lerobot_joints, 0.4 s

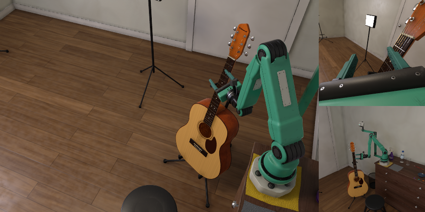R joints 46 34 143 -86 -23, 330 -345 960, 69 -72 -3, -66 -65 39, 74. Camera 181 660 1914, 27 -59 -76, -92 -39 -3
{"j1.pos": 46.3, "j2.pos": 34.0, "j3.pos": 143.4, "j4.pos": -85.7, "j5.pos": -22.7, "grip.pos": 67}

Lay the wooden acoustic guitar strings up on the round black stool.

{"j1.pos": 50.6, "j2.pos": 37.3, "j3.pos": 144.6, "j4.pos": -93.3, "j5.pos": -3.1, "grip.pos": 67}
